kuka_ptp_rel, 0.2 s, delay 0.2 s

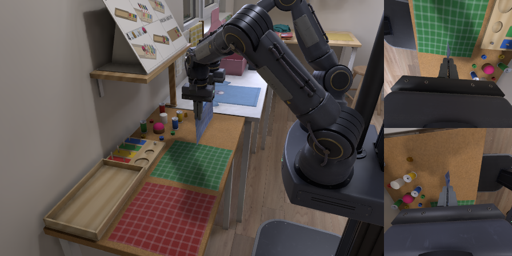R joints -24 39 -23 89 -7 57 95, 515 -169 915, 0 0 -100, -100 -7 0, 2. L joints -14 47 17 84 -34 65 -41, 501 23 915, 0 0 -100, 100 7 0, 2. Torso joints 483. Base. Camera 168 907 1405, 33 -80 -50, -93 -37 -1

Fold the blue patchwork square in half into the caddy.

R: PTP_REL {A1 -2.27, A2 0.85, A3 0.35, A4 -0.87, A5 0.27, A6 0.91, A7 2.24}
R: GRIP(1.0)
L: PTP_REL {A1 2.25, A2 -2.20, A3 -0.08, A4 1.48, A5 0.26, A6 -0.09, A7 -2.29}
L: GRIP(0.0)
